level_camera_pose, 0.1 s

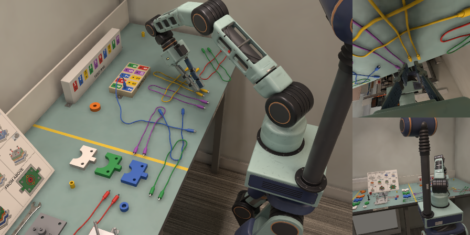R 78 951 1223, 57 70 -43, 60 0 80, 22. Base. Camera 1928, 0 68 74, 100 0 0
R520738556557570457560500580022 B500500500

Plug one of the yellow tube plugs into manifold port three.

R520742555557570457560500580022
